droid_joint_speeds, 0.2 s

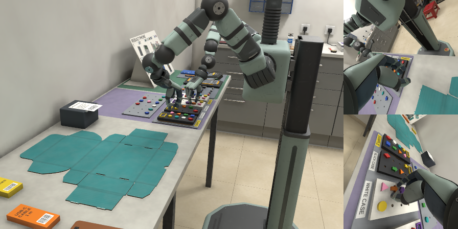R joints 125 30 48 138 25 19 -52, 361 -34 34, 0 1 -100, 56 83 1, 13, tips 13 21 104, 13 56 105, 5 37 57, -9 35 51. L joints 149 18 -23 106 -41 -66 -115, 373 286 115, -1 0 -100, 51 86 0, 21, tips 12 -23 105, 20 -56 105, 5 -56 106, -8 -34 55. Torso joints 687. Base. Camera 48 1477 557, 25 -90 -36, -96 -28 4

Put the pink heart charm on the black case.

[0.15, 0.00, 0.04, -0.27, 0.04, -0.35, 0.06, 0.83, 0.000, 0.000, 0.000, 0.000, 0.007, 0.000, 0.000, 0.000, 0.005, 0.000, -0.003, 0.008, 0.00, 0.00, 0.01, -0.01, 0.00, 0.00, 0.01, 0.74, 0.000, 0.000, 0.000, 0.000, 0.000, 0.000, 0.000, 0.000, 0.000, 0.000, 0.000, 0.000, -0.001, 0.000, 0.000, 0.00]
